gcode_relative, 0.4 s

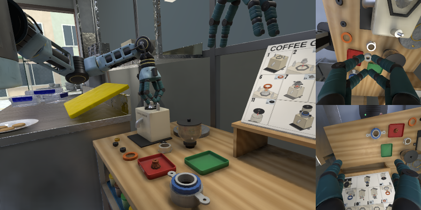R 564 -78 389, 0 0 -100, 0 100 0, 112, tips 19 -66 131, 19 66 131, -19 66 131, -19 -66 131. L 493 289 213, 4 -17 -98, 97 25 0, 12, tips 18 13 131, 19 -15 131, -19 -7 128, -19 6 129. Base. Camera 256 -387 324, 35 92 -18, 93 -36 -6

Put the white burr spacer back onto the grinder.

T1 G91 G1 X0.0 Y0.4 Z0.0
T2 G91 G1 X30.2 Y95.8 Z9.1 A0.1 B-0.1 C-0.5 S0.0
